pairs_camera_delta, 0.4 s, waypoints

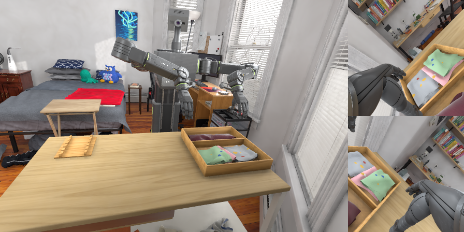R 63 -10 863, -7 95 32, 33 32 -89, 81, tips 13 -8 104, 18 87 105, 4 87 106, -11 87 102, -23 85 87. L 330 -11 924, -7 95 32, -18 -33 93, 81, tips 13 9 103, 18 -88 105, 3 -88 105, -11 -88 102, -23 -85 88. Base. Camera 499, 8 -93 -37

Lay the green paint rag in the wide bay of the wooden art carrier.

R: position x=-32 y=-39 z=+2 rotation rx=-4.4 ry=+2.9 rz=-0.4 thumb thumb_x=+0 thumb_y=-1 thumb_z=+0 index index_x=+0 index_y=+1 index_z=+0 middle middle_x=+0 middle_y=+0 middle_z=+0 ring ring_x=+0 ring_y=+1 ring_z=+0 little little_x=+0 little_y=+2 little_z=-1 | L: position x=+1 y=-38 z=+11 rotation rx=-3.9 ry=-2.8 rz=-2.0 thumb thumb_x=+0 thumb_y=+0 thumb_z=+0 index index_x=+0 index_y=+0 index_z=+0 middle middle_x=+0 middle_y=+0 middle_z=+0 ring ring_x=+0 ring_y=+0 ring_z=+0 little little_x=-1 little_y=-2 little_z=-1 | base forward=+0 left=-1 turn_left=+0.0
